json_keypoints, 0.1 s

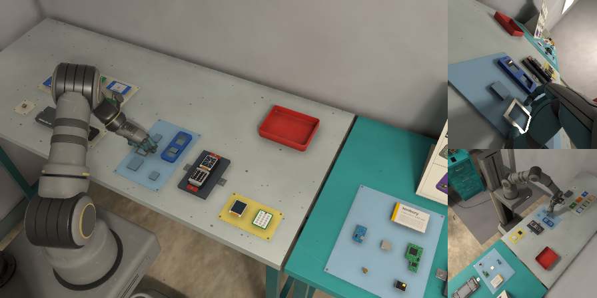R 435 159 4, 5 -4 -100, 2 -100 4, 28, tips 13 11 91, 13 66 92, 5 37 54. Base. Camera -122 -498 962, 53 36 -77, 49 -87 -7
{"arm": {"points": [430.0, 163.5, 123.6, 435.0, 182.5, 2.8, 435.9, 134.5, 4.9], "thumb": [12.8, 11.0, 91.0], "index": [13.0, 66.0, 92.0], "middle": [5.2, 37.1, 54.2]}, "base": [0.0, 0.0, 0.000]}

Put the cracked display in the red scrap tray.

{"arm": {"points": [430.0, 163.5, 123.8, 435.0, 184.2, 3.0, 435.9, 132.9, 5.2], "thumb": [11.9, 9.3, 90.9], "index": [12.5, 69.2, 91.6], "middle": [5.2, 36.2, 59.8]}, "base": [0.1, 0.0, 0.000]}
